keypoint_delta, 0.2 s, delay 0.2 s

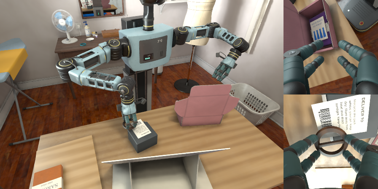R -75 621 607, -1 100 0, 34 0 -94, 49, tips 19 -32 131, 19 33 131, -19 33 131, -19 -30 131. L 458 535 889, -52 81 -28, 17 41 90, 27, tips 19 22 131, 19 -22 131, -19 -22 131, -19 22 131. Base. Camera 1520, -1 60 80, 100 2 0

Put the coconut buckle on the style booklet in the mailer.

R589498572512501486492501512t499515497i500476494m500477494r500522494 L500500500500499496501502504t500501500i500500500m500500500r500500499 B500500500
